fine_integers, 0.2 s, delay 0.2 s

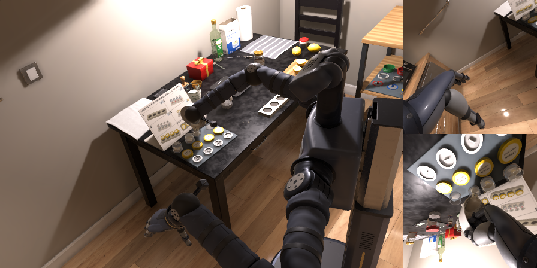R 666 -374 915, 9 -99 -5, 48 9 -87, 0, tips 15 39 124, 21 55 125, 4 50 125, -12 49 121, -27 50 108. L 432 400 1028, 0 0 -100, -99 17 0, 96, tips 15 12 123, 21 -106 124, 4 -106 125, -13 -107 122, -28 -104 102. Base. Camera -2 895 1875, 38 -69 -61, -92 -37 -15
66650,-37370,91528,4283,19812,-18346,0,1488,3898,12423,2146,5476,12462,436,4993,12525,-1219,4890,12101,-2720,4994,10826,43153,40025,102760,20220,-24021,22,9600,1512,1200,12309,2107,-10568,12422,400,-10622,12529,-1251,-10688,12155,-2813,-10440,10220,0,0,0

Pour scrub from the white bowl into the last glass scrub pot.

66283,-40668,90592,4247,23210,-13188,35,1083,6410,11219,2049,4354,12000,434,4428,12218,-1162,4552,11926,-2808,4821,10762,43061,39960,102839,20234,-24035,16,9600,1512,1200,12309,2107,-10568,12423,400,-10622,12529,-1251,-10688,12155,-2813,-10440,10220,-2,2,-2
